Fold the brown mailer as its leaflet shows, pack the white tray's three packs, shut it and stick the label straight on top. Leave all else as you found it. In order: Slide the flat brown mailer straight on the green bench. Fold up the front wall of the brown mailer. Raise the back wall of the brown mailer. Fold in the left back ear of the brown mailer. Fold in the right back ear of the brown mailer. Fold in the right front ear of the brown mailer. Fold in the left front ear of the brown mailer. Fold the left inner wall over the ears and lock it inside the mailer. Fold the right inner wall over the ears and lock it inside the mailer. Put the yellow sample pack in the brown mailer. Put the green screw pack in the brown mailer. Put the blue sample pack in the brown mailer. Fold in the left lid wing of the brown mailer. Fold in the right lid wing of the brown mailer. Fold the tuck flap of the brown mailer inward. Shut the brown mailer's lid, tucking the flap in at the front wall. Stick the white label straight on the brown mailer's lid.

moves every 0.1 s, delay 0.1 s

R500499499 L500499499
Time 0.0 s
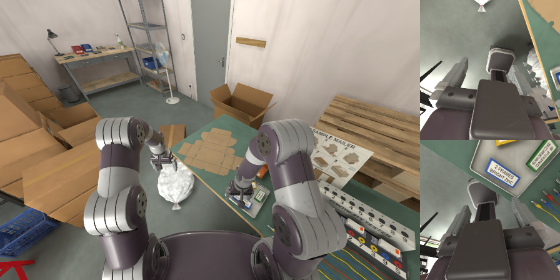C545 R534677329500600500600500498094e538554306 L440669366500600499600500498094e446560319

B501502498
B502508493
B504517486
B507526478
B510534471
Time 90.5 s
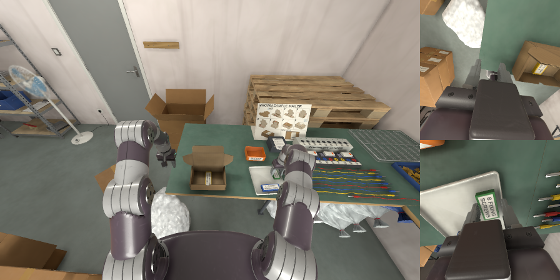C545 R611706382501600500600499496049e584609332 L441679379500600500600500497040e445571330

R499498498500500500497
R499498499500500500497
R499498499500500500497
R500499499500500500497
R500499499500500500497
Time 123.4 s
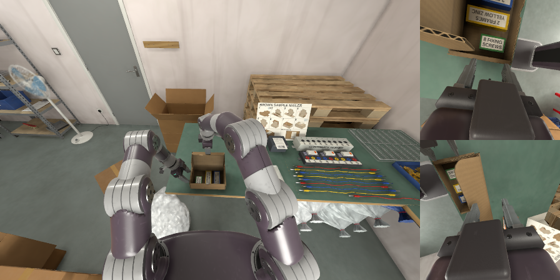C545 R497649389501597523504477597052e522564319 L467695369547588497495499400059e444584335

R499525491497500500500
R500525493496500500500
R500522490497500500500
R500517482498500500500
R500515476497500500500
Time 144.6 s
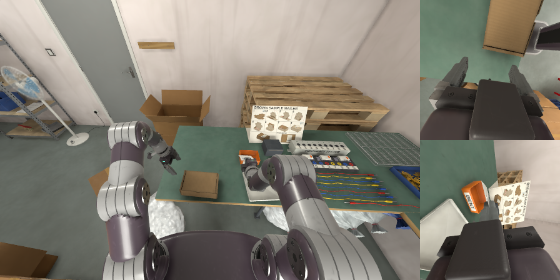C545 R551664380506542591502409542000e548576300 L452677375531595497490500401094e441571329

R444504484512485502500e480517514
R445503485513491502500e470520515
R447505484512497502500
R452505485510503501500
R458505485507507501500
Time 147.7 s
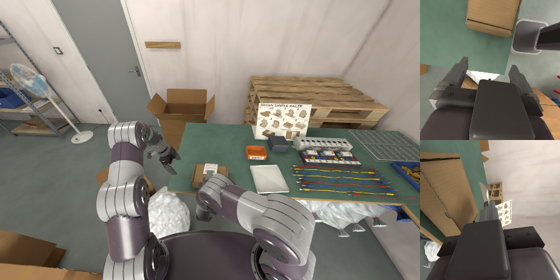C544 R501670366512516598501401516000e509595299 L454676377532595498490501401094e445571332

hold
hold
hold
hold
hold
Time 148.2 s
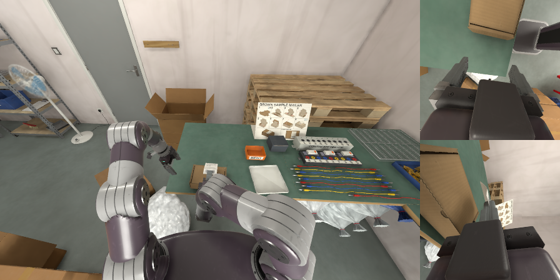C545 R500671364512517598502401517000e506595297 L452676375531595497490500401094e442571329

hold
hold
R501507499 L503498511
R501514499 L505497522
R502518500 L505498518
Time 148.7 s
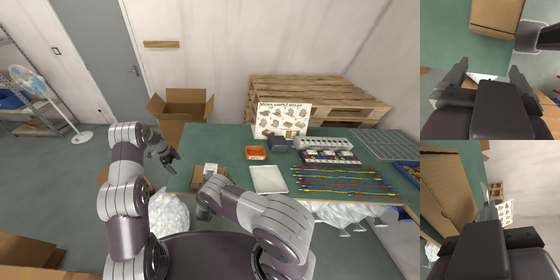C545 R500672364512517598502401517000e505596297 L452676377531595497490500401094e441572330

R502517501
R502511499 L502499500
hold
hold
hold
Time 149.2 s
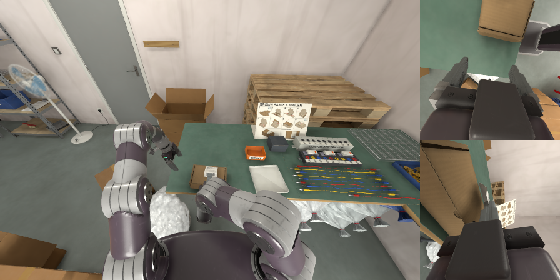C545 R500679365512517598502401517000e504602298 L453676382531595497490500401094e443574331

hold
hold
hold
L502499499
hold
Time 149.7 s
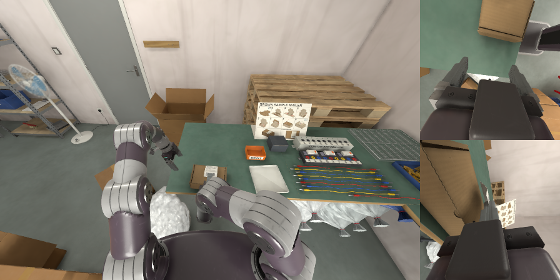C545 R500679365512517598502401517000e504602298 L453676382531595497490500401094e443575332

hold
hold
R501504500 L521501499500500502460
R501508500 L541504499500500503460
R502509500 L551506499501501504460
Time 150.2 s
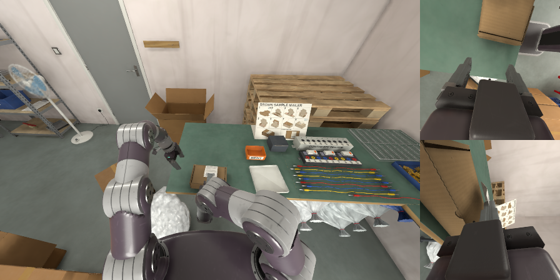C545 R500680365512517598502401517000e505603299 L460676382530595497490500401064e445574332

R502508498 L551505499501501504460
R501508497 L550505499500500504460
R500508496 L549505499500500503486
R500507496 L549505500501501503500
R500506496 L548506499501501503500
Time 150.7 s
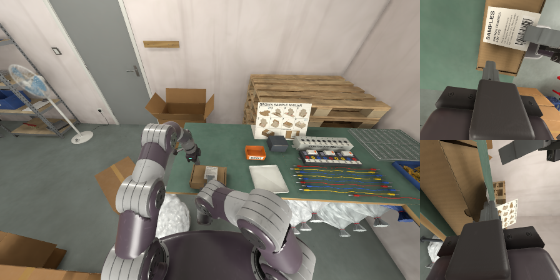C545 R500685364512517598502401517000e503608299 L485680382522597497489500401000e462576332

R500503498 L546509499501500503500
R500501499 L542513499500500503500
L527520500500500502500
L511525500
L501521500
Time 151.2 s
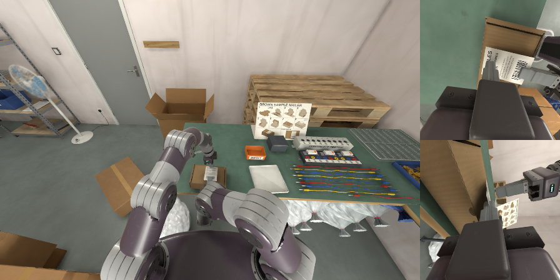C545 R500687364512517598502401517000e502609299 L504688382517599498488500401000e476584333

L499513499
L499506499
L500501499
hold
hold
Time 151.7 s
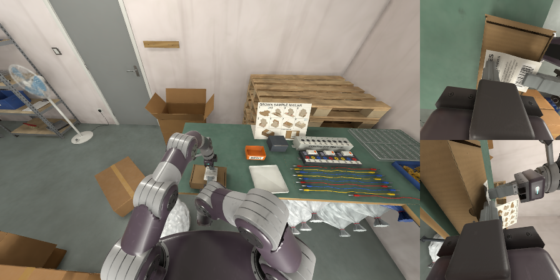C545 R500687364512517598502401517000e502610299 L504693382517598498488500401000e477588335

R501499498500500500510
hold
hold
hold
R500499497
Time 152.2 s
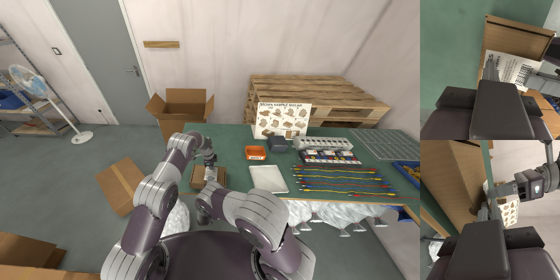C545 R500687364512517598502402517010e502609299 L504693382517598498488500401000e477588335

R499498492
R498498487496500501500
R498498485487500502500
R505491486481500502500 L500496494
R515480489480500502500 L499489486
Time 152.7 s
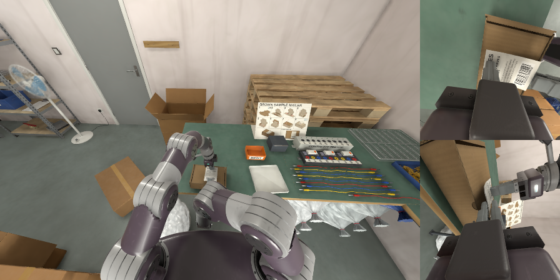C545 R499686359512525596503403525010e502604296 L504693382517598498488500401000e477588335

R526475493483499501500 L498487475
R536476496487498501500 L497492464
R543480500491497501500 L497499463
R547484503494496500500e546474502 L497506470
R548486505496496500500e544479505 L498510481e501498497
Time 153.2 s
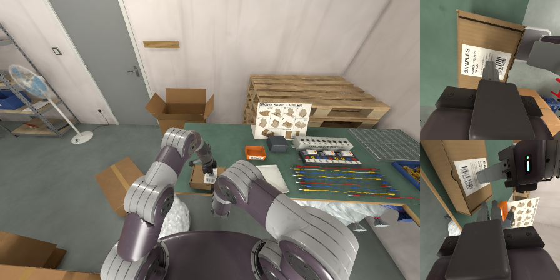C545 R516675357506552585504414552010e518579296 L503690367517598499488501401000e477578329

R548486505497496500500 L499510492
R548485505497495500500 L499508498
R547485505497495500500
R538488503498497500500
R519494501
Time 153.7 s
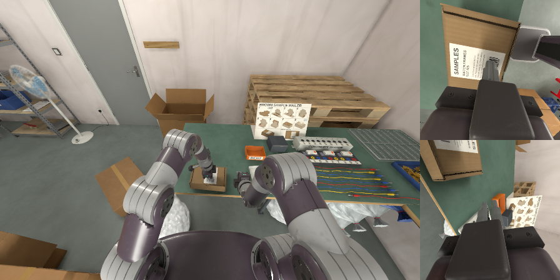C545 R541668360498557582500418557010e542569296 L502694364517598498488500401000e477579329

hold
Re500495520
hold
hold
hold
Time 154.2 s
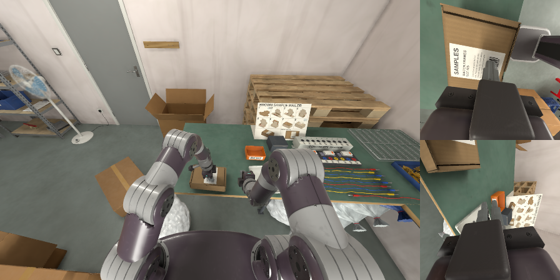C545 R544667360498557582499418557010e546567298 L502694364517598498488500401000e477579329

hold
hold
R498500499
hold
R498499499
Re501497510
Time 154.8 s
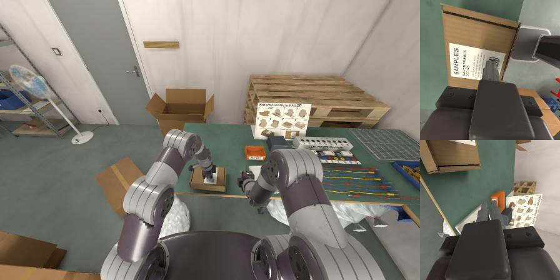C545 R544668360498557582499418557010e545567298 L502694364517598498488500401000e477579329

Re500498510 Le500502500
hold
hold
R500499499500499500540 L496484499
R500499499500499500540 L492469499
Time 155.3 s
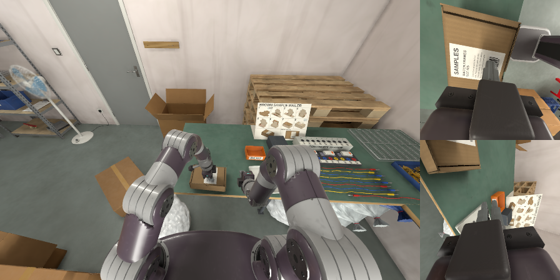C545 R544667360498557582499418557010e545567300 L502694364517599498488500401000e477580328

R499499498500500500540 L494473499
R499499498500500500511
hold
hold
hold
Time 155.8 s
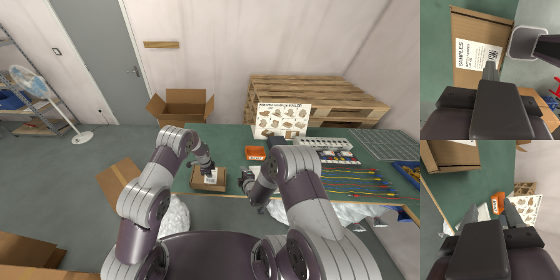C545 R544667360498557582499418557060e545567300 L500686364517598498488500401000e475573326

hold
L499499499
hold
hold
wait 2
L499499499
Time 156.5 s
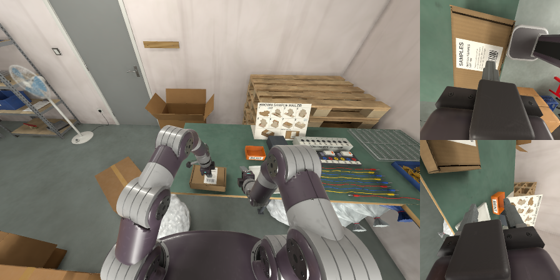C545 R544668359498557582499418557060e545567300 L500686364517598498488500401000e475573325

hold
hold
L499499499
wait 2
L480493501500500500540
L459486504500500500540
L449483505500500500540
L449483505500500500520
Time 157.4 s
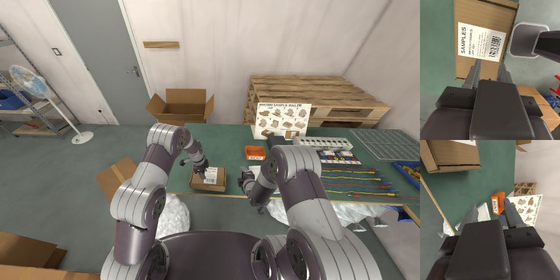C545 R544668359498557582499418557060e545567300 L491683365517598498488500401040e469571325

L450484505
L450484505500500501500
L450483505
L454484505
L470490503
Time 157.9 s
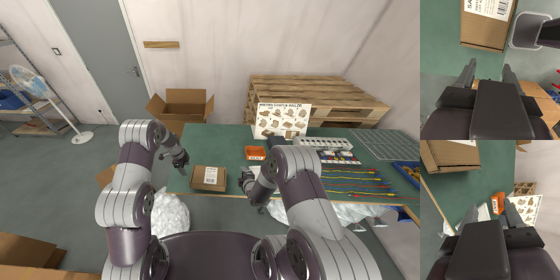C545 R544668359498557582499418557060e546567300 L464674369518598498489500401060e454565324

hold
hold
L501499499
hold
hold
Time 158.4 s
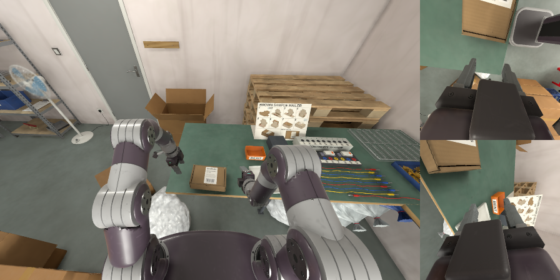C545 R544668359498557582499418557060e545567300 L459672370517598498488500401060e450564323

hold
hold
hold
hold
hold
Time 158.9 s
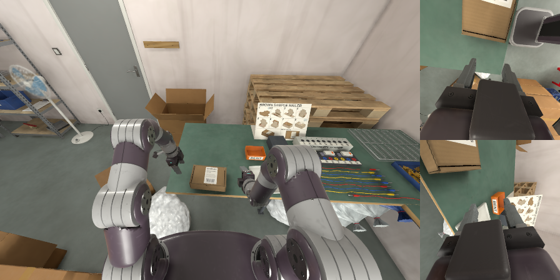C545 R544668359498557582499418557060e546567300 L459672370517598498488500401060e450564323

hold
hold
hold
hold
hold
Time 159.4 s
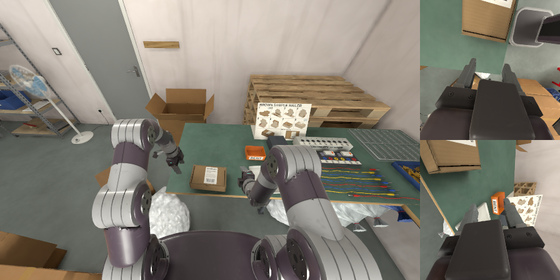C545 R544668359498557582499418557060e546567300 L459672370517598498488500401060e450564323

done
